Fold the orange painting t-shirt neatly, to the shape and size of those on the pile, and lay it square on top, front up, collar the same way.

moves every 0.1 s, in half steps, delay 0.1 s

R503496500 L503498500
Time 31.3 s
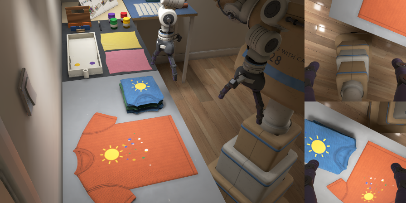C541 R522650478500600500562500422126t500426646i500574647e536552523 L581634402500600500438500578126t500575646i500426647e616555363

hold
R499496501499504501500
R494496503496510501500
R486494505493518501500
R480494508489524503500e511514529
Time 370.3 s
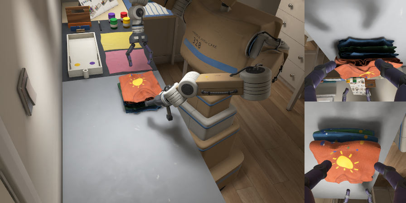C541 R497670522510592462597500526076t500449646i500541647e482597603 L518683462475571566406500465069t500543646i500457647e591615410

R526498470503500500500i500495500
R526498470i500495500
R528498468501500501500i500495500
R529500467501500501500i500495500
R531500465503500500500i500495500
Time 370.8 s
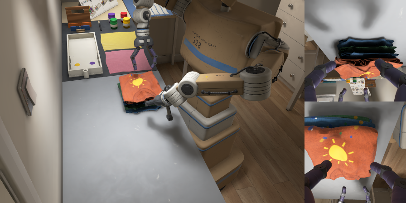C541 R503670513509593464597500526069t500449646i500534647e481594591 L518683462475571566406500465069t500543646i500457647e591615410

R529500467503500500500i500494500
R528500468i500494500e508488451
R526502470501500501500i500494500
R523500472i500494500
R523502475i500494500
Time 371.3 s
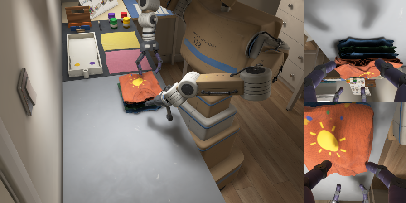C541 R509671506509594466597500526061t500449646i500527647e483591578 L518683462475571566406500465069t500543646i500457647e591615410

R519502479500500500500i500494500
R515502483i500494500
R512502486i500494500
R510502490500500500500i500494500
R509502495i500494500
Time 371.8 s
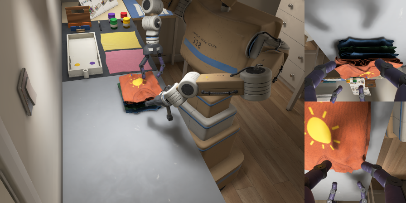C541 R514672500509594467597500526052t500449646i500517647e484591570 L518683462475571566406500465069t500543646i500457647e591615410

R507504496i500494500
R504504496i500494500
R504506496i500494500
R506506497i500494500
R504506499t500504500i500497499
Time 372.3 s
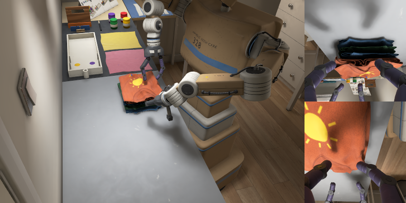C541 R515674498509594467597500526044t500449646i500510647e484592567 L518683462475571566406500465069t500543646i500457647e591615410

R503506500t500513500i500488494
Rt500506500i500497500
R501500501t500505500
Rt500505500
hold
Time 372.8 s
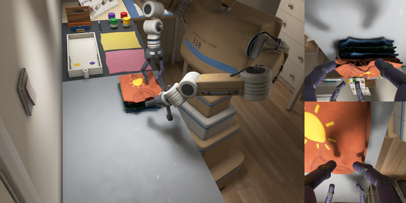C541 R515676498509594467597500526029t500458646i500503647e484593566 L518683462475571566406500465069t500543646i500457647e591615410

Rt500505500
Rt500505500
R500498503t500505500
Rt500505500
R501498504t500506500
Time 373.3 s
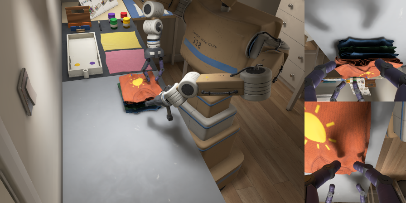C541 R515676498509594467597500526021t500467646i500504647e484593567 L518683462475571566406500465069t500543646i500457647e591615410

Rt500506500
Rt500506500
Rt500506500
Rt500506500
Rt500506500
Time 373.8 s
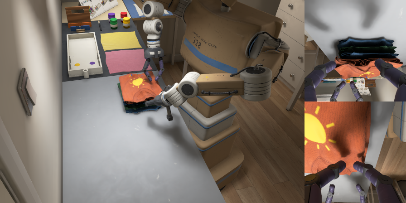C541 R515676498509594467597500526011t500476646i500504647e484593567 L518683462475571566406500465069t500543646i500457647e591615410

Rt500506500
Rt500506500
Rt500506500
R501498501t500506500
R500498500t500506500
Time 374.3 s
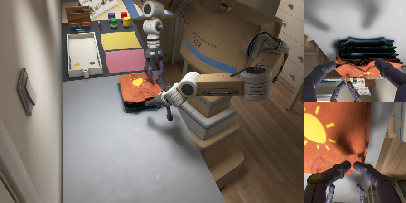C541 R515676498509594467597500526002t500486646i500504647e484593567 L518683462475571566406500465069t500543646i500457647e591615410

Rt500506500
R500500500t500506500
Rt500505498i500495497
R501502501t500506497i500491496
Rt500503498i500494497
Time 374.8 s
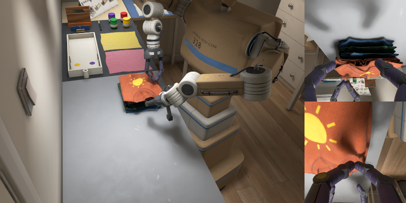C541 R514676498509594467597500526000t500492646i500505647e484593567 L518683462475571566406500465069t500543646i500457647e591615410

R501502501t500504498
hold
R500502500
R501502501
R503504500t500503499
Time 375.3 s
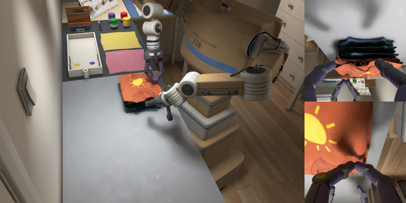C541 R514677498509594467597500526000t500492646i500505647e484594566 L518683462475571566406500465069t500543646i500457647e591615410

R503504500
R501504501i500495498
R503506503t500503498
R504506502
R504506502
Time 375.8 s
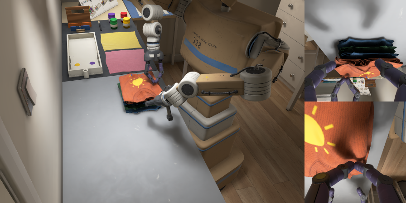C541 R515679498509594467597500526000t500491646i500504647e483595566 L518683462475571566406500465069t500543646i500457647e591615410

R503508500i500496498
R501510501t500509496i500485493
R504508502t500520489i500470481
R504508502t500529481i500459467
R504508502
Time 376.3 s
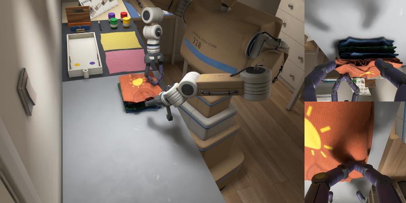C541 R515682497509594467597500526000t500492645i500503646e483597565 L518683462475571566406500465069t500543646i500457647e591615410

Rt500528482i500459468
hold
hold
R503500503
hold
R504502502
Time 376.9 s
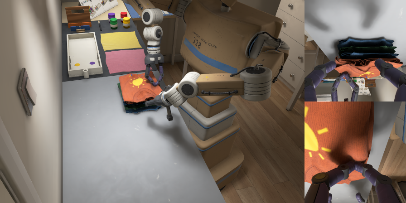C541 R515683498509594467597500526000t500493645i500502646e483598564 L518683462475571566406500465069t500543646i500457647e591615410

hold
R504502502
hold
R501494501
R500488503
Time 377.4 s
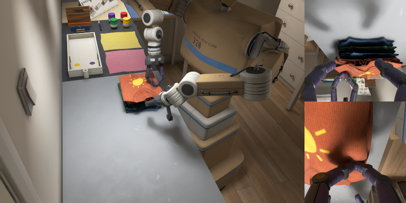C541 R516684498509594467597500526000t500493645i500502646e483599564 L518683462475571566406500465069t500543646i500457647e591615410

R500486503
R503484503
R503484503
R501484504
R498484504
